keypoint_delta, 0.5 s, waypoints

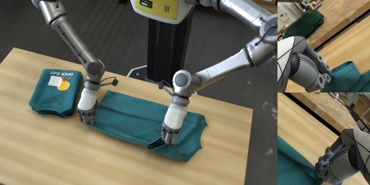R -205 1060 634, -7 98 -21, -30 -22 -93, 0, tips 16 37 134, 25 49 134, 8 51 135, -11 51 132. L 103 984 516, -8 97 -22, 31 23 92, 0, tips 17 -40 133, 25 -49 134, 7 -51 135, -11 -51 131. Base. Camera 1908, 0 80 60, 100 0 0

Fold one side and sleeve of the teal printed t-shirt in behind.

R509501524492495479492491480t505539481i494480490m497488493 L520502557493496482493492483t504465482i493519490m498511493r500500500 B500500500
